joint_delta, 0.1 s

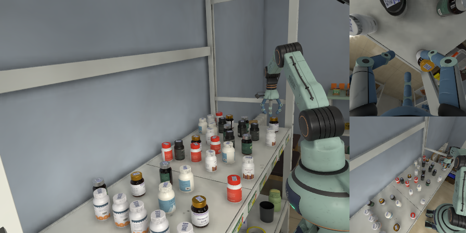R joints 90 45 71 7 65 15, -10 -618 150, 0 1 -100, -31 -95 0, 63, tips 0 -39 147, 34 20 146, -34 20 146. Torso joints 291. Base. Camera 411 932 601, 11 -96 -27, -99 -9 -8

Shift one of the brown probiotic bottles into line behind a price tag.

R499498503500499501501t500500500i500500500m500500500 B489475500
